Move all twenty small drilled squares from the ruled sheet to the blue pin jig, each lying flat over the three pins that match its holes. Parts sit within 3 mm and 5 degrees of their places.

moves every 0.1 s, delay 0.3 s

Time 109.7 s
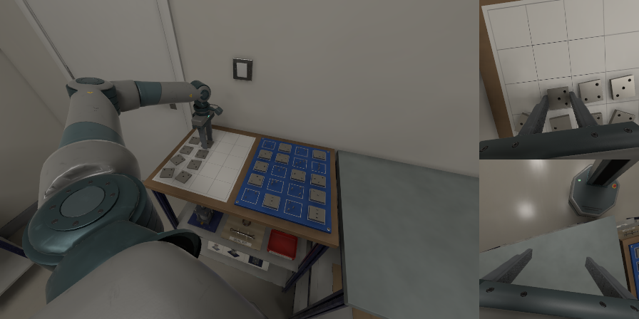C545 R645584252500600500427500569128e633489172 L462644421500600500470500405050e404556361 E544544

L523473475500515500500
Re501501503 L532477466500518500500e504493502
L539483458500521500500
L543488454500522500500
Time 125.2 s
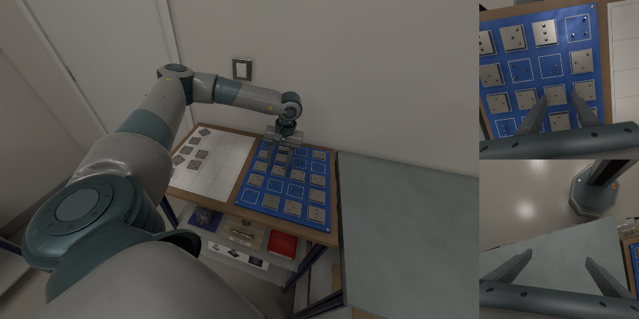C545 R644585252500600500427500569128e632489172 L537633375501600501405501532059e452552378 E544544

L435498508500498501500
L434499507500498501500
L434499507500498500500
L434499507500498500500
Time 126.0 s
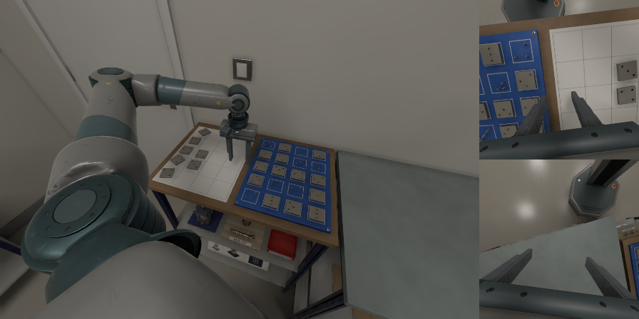C545 R644585252500600500427500569128e633489172 L496631380501600501404501528059e411553366 E544544

L434504507500498501500
L435505507500498501500
L440507507500498500500
L448509506500498500500
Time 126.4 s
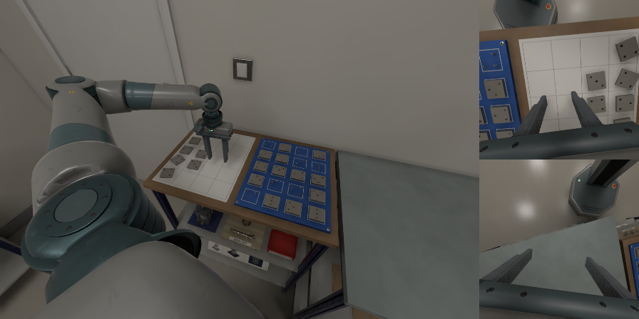C545 R645585252500600500427500569128e633489172 L471633383501600500403500526059e393554354 E544544

L461509504500498500500e480504478
L474509502e489505485
L486505500
hold
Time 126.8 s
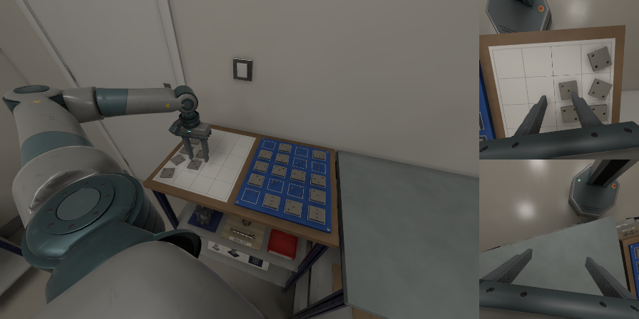C545 R645584252500600500427500569128e633489172 L455635386501600500403501524059e382554343 E544544

L498500499
hold
hold
hold
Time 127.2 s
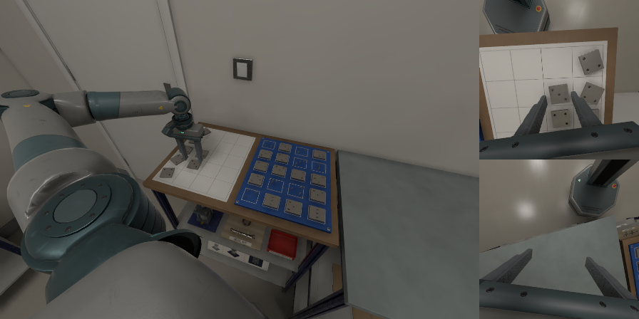C545 R645584252500600500427500569128e633489172 L452637386501600500403501523059e380555341 E544544

hold
hold
L501498498
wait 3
L500506499
L500513499500499500500
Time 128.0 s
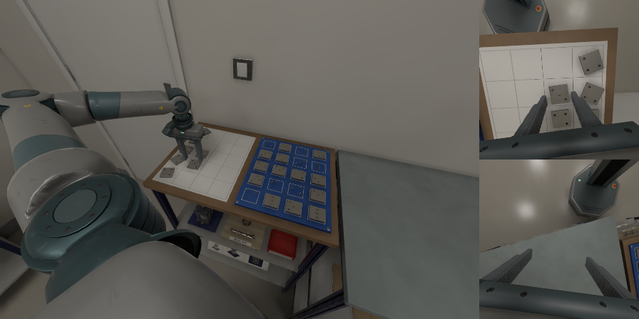C545 R645584252500600500427500569128e633489172 L452637386501600500403501523059e380555341 E544544

L500517499
L500516499
L500512499
L500507499
hold
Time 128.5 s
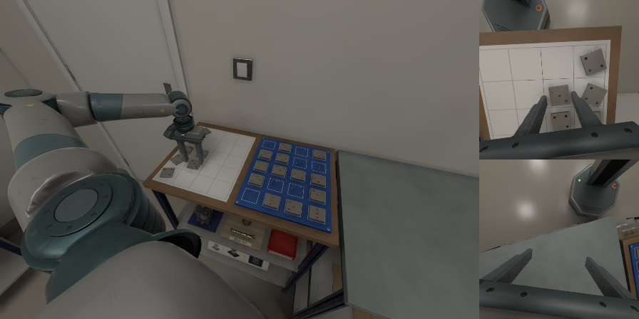C545 R645584252500600500427500569128e633489172 L452641386501600500402501522059e381555342 E544544

hold
hold
L500499499500500500482
hold
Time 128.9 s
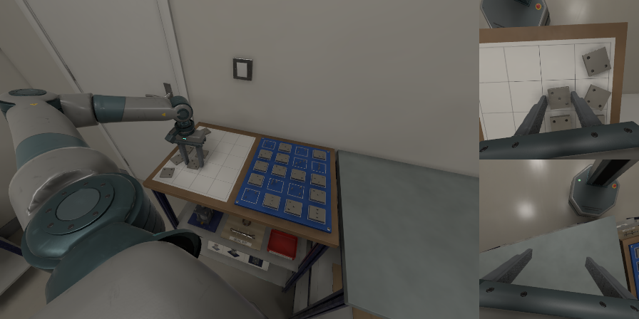C545 R645584252500600500427500569128e633489172 L452644386501600500402501522059e381555342 E544544

hold
hold
hold
hold
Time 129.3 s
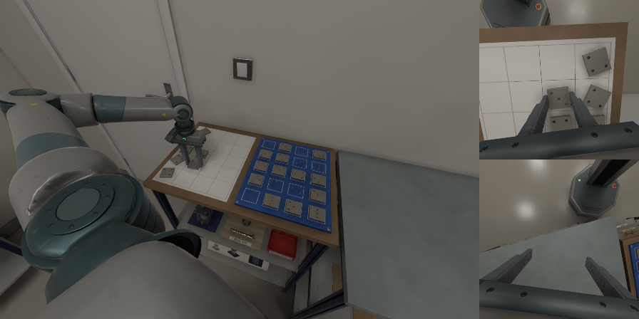C545 R645584252500600500427500569128e633489172 L452644386501600500402501522050e381555342 E544544

L499492498
L501484498
L509476499501496500500
L519472499500491501500
L534473499500485500500
L547477499500481500500
L557483499500479500500
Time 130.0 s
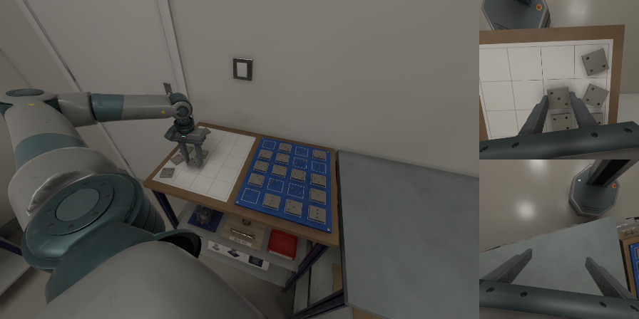C545 R645584252500600500427500569128e633489172 L454639386501600500402501520050e382555343 E544544

L563489499500479500500
L565493498500478500500e552493541
Re501497502 L567496498500478500500e556492539
L567498498501478500500e560493536
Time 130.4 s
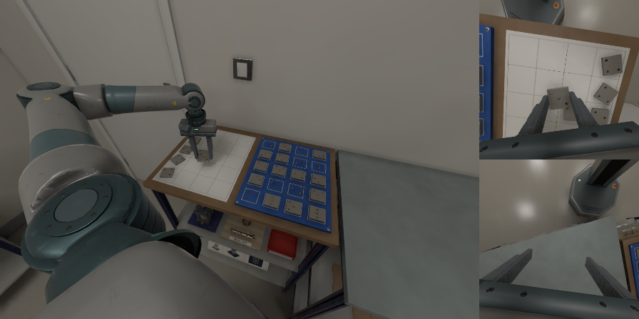C545 R645584252500600500427500569128e633489172 L469632386500600500400500498050e394554354 E544544

L567499499501478499500e561495533
L567498499501478499500e561495529
L567497499500478499500
L566498499500478499500
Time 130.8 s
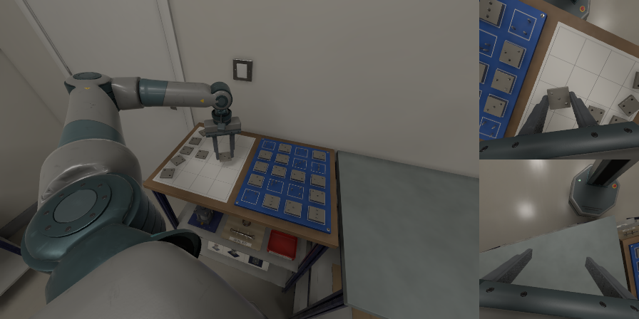C545 R645585252500600500427500569128e633489172 L492632386499600500404499473050e413552367 E544544

L567498498500478499500
L567498498501478499500
L567498498501478500500
L567498499501478500500e569499509
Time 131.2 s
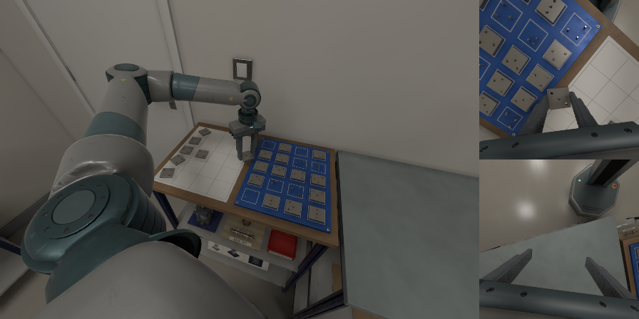C545 R644585252500600500427500569128e633489172 L514631386499600500414499449050e434551375 E544544

Re501502502 L567499499501478499500e568498505
L566500499501478499500
L565502499501478499500
L560504499500478499500
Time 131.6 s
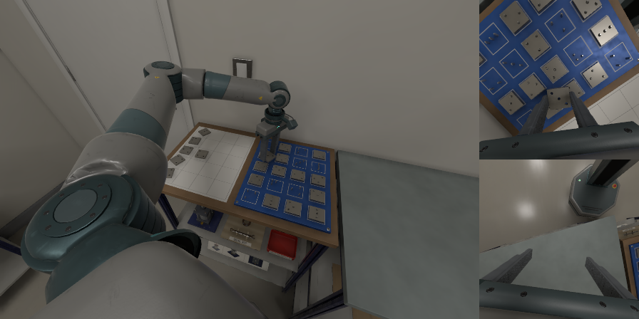C545 R644585252500600500427500569128e633489172 L537632386499600500431499428050e456551378 E544544

L552507499500478499500
L538509499501481499500
L525508499501484499500
L513504500
